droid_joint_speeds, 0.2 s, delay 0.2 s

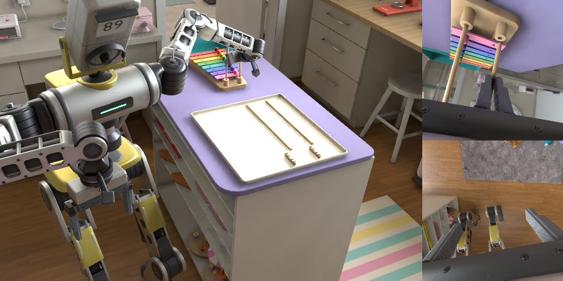R joints 111 50 -91 118 -71 97 -111, 363 -176 1018, 0 0 -100, 0 -100 0, 110. L joints 75 136 -111 76 -122 89 -58, -232 705 917, -82 7 -57, -9 -100 0, 7. Torso joints 360. Base. Camera 1034 -448 1719, -62 53 -58, 63 77 2

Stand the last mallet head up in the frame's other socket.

[0.00, 0.00, 0.00, 0.00, 0.00, 0.00, 0.00, 0.00, 0.04, -0.03, -0.07, -0.02, 0.00, -0.03, 0.03, 1.00, 0.000, 0.000, 0.000, 0.00]
